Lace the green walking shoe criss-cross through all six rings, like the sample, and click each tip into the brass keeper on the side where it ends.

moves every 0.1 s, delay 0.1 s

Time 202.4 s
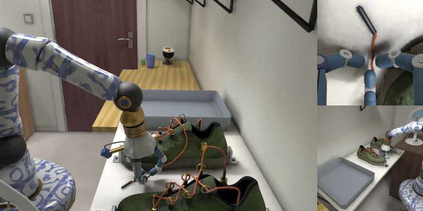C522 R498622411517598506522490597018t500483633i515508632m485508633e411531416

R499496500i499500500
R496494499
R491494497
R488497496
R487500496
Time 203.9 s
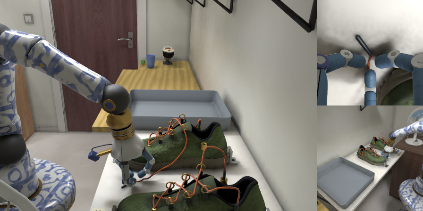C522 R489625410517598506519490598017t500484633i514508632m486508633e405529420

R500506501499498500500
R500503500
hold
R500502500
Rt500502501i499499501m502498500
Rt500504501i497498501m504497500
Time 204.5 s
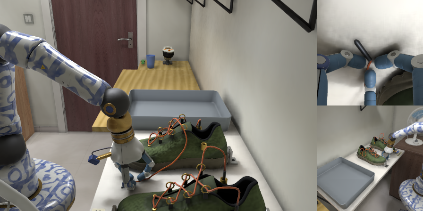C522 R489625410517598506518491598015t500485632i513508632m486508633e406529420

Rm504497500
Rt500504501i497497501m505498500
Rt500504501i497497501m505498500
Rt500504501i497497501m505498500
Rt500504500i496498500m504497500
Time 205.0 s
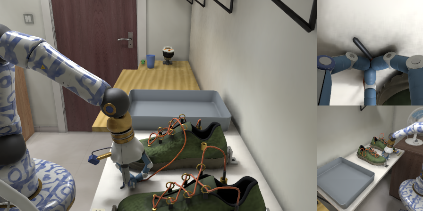C522 R489625410517598506518491598001t500492633i508504633m493504633e406529420

Rt500505500i496498500m505497500
R500502500501500500500t500505500i496497500m501500500
Rt500502499i498499499m503498498
Rt500505496i494496495m507496495
R500503500500500500500t500507495i491494493m509494493
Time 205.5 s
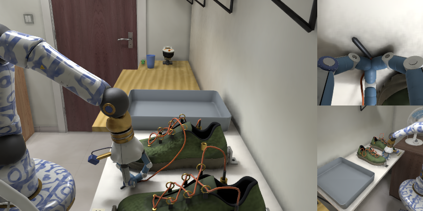C522 R489625410517598506518491598000t500493634i507505634m493504634e405529420

R500502500t500507495m510494493
R500499500
R500494500
R500487500
R500481501t500506496i493496495m507496495
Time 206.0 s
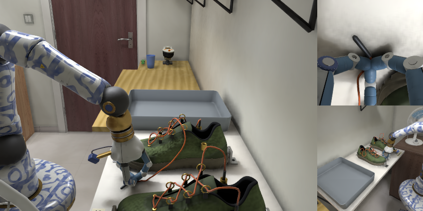C522 R489621410518598506518491598000t500494634i507504634m495503633e404529421

R500478501t500504497i495497496m504497497
R500479500
R500483500
R500489500
R500495500
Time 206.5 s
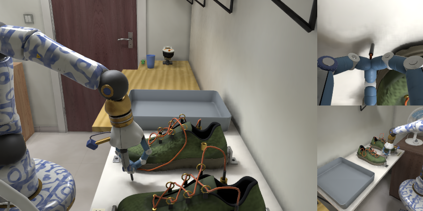C522 R489613410518598506518491598000t500493634i507504634m495503633e402528425

hold
hold
hold
hold
hold
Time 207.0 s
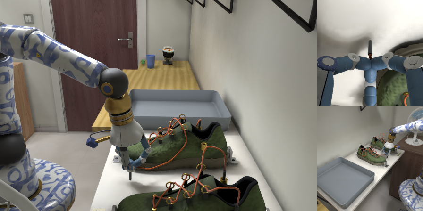C522 R489613410518598506518491598000t500493634i507504634m495503633e402528425

R502504500
R505508501500500499500
R508511502501500498500
R509512502
R509512502500500498500
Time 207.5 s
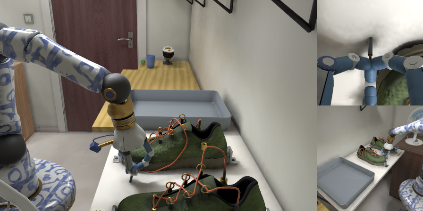C522 R492617411519598507517489598000t500493634i507504634m495503633e404528421

R510512502500500498500
R509513503501500498500
R507513501
R504511500500500498500
R502508501m504497497
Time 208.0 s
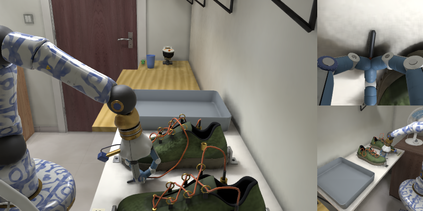C522 R496624412522597508517488598000t500493634i507504634m495503633e408530418

R500504501500500499500t500501497i498498497m501499497
Rt500496498i503501498m496502498
Rt500492499i506503499m492504499
Rt500493500m493504501
hold
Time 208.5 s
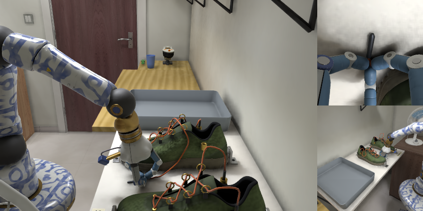C522 R496625412523597508517488598011t500486633i512506632m489507632e408530418

hold
hold
Rm499500500
R497500498
R495500498
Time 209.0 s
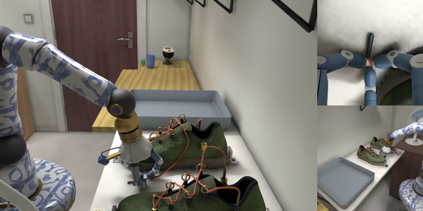C522 R496625411523597508517488598015t500485633i513507632m487508633e408530418

R495500499
R498500499
hold
hold
hold
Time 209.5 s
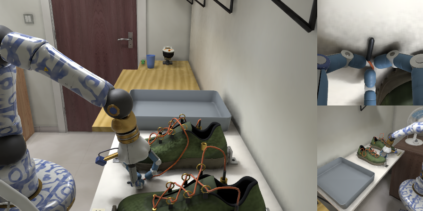C522 R495625411523597508517488598015t500484632i513508632m487508633e407530418

Rt500499500i501501500
R500501499
hold
R500502499
Rt500502501i498499501m503499500
Rt500504501i497497501m505497500
Rt500504501i497497501
Rt500504500i497497500m505497499
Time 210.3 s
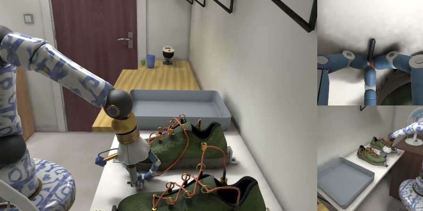C522 R495625411523597508517488598006t500489632i510506632m491505633e407530418

Rt500504500i496497500m505497499
Rt500504501m505497500
Rt500504500i501500500m504498500
Rt500505500m505497500
Rt500506500i501500500m505497499
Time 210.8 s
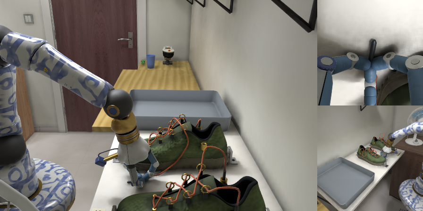C522 R495625411523597508517488598000t500493633i509506632m495503634e407530418

Rm501499499
Rt500506499
Rt500504497i497497498m505495496
Rt500505496i494495496m508493494
Rt500506495i492494494m510492492
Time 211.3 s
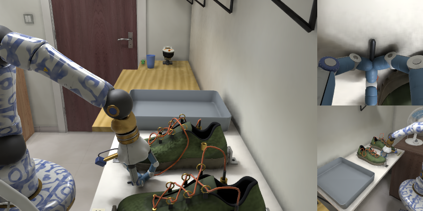C522 R495625411523597508517488598000t500495633i509506633m496505634e407530418

R500501501
R500498500
R500493500
R500486500t500506496i494496496m508493494
R500481500t500504497i496497497m506494495
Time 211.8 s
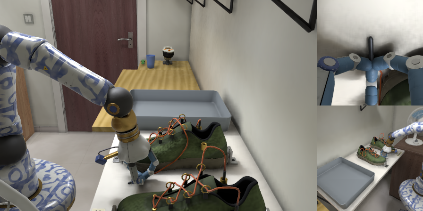C522 R495622411523597508517488598000t500495633i508506633m496505634e406529419

R500478500i497497498m505494496
R500480501
R500484500
R500489500t500504497
hold
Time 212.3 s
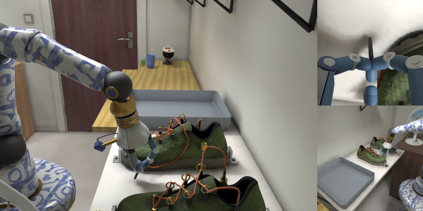C522 R495612411523597508517488598000t500494634i508505633m496505634e404528422

hold
R500500500
hold
hold
R504496499502495498500
